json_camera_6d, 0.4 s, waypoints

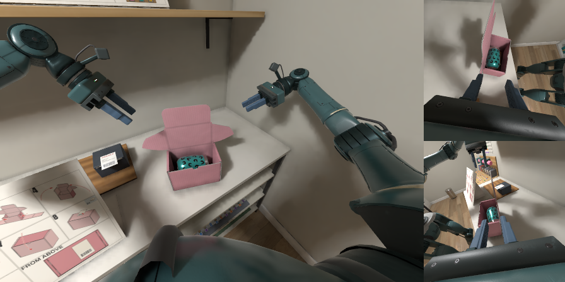R 137 -136 547, -89 45 9, -24 -63 74, 27. L -249 -78 421, 54 55 63, 24 62 -74, 49. Base. Head -15 41. Camera 1381, 0 -75 -66
{"right": {"position": [0.137, -0.136, 0.547], "rotation": [-0.394, -0.631, -0.668, -0.243, -0.629, 0.738], "gripper": 0.027}, "left": {"position": [-0.249, -0.078, 0.421], "rotation": [0.805, -0.557, -0.205, 0.240, 0.622, -0.745], "gripper": 0.049}, "base": [0.000, 0.000, 0.000], "head": [-0.269, 0.721]}

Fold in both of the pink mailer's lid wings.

{"right": {"position": [0.132, -0.091, 0.585], "rotation": [-0.394, -0.631, -0.668, -0.243, -0.630, 0.738], "gripper": 0.027}, "left": {"position": [-0.249, -0.038, 0.464], "rotation": [0.805, -0.557, -0.206, 0.240, 0.622, -0.745], "gripper": 0.049}, "base": [0.000, 0.000, 0.000], "head": [-0.268, 0.721]}
